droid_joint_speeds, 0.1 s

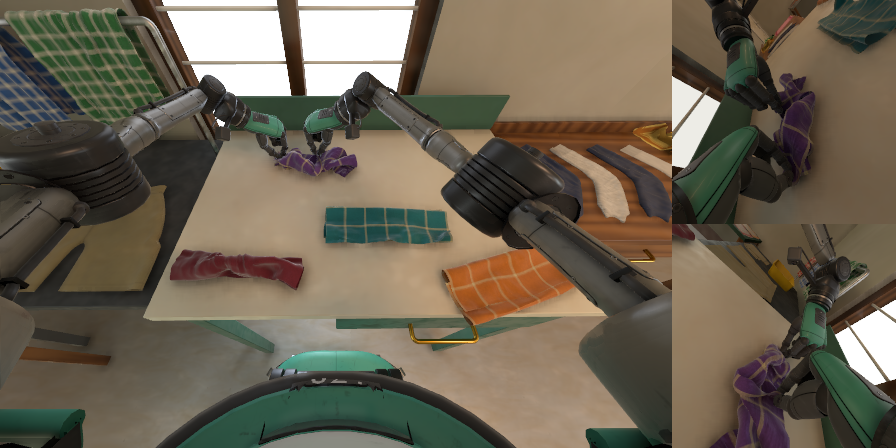R joints 78 0 -59 32 91 -58 -67, 666 55 891, 17 12 -98, 17 97 15, 0, tips 15 40 125, 16 53 126, 7 45 63, -10 43 56, -22 42 51. L joints 86 19 -92 25 132 -63 -87, 683 171 864, 14 -4 -99, -22 97 -7, 0, tips 15 -40 123, 18 -51 123, 7 -45 63, -10 -42 56, -22 -42 51. Torso joints 251. Base. Head 0 48. Camera 127 0 1293, 58 0 -82, 0 -100 0

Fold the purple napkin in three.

[-0.01, 0.01, -0.01, 0.03, -0.01, 0.00, 0.02, 1.00, 0.000, 0.000, 0.000, 0.000, 0.000, 0.000, 0.000, 0.000, 0.000, 0.000, 0.000, 0.000, 0.000, 0.000, 0.000, 0.01, 0.07, -0.01, 0.14, -0.02, 0.04, 0.06, 1.00, 0.000, 0.000, 0.000, 0.000, 0.000, 0.000, 0.000, 0.000, 0.000, 0.000, 0.000, 0.000, 0.000, 0.000, 0.000, 0.000, 0.000, 0.000, 0.00, 0.00, 0.00]
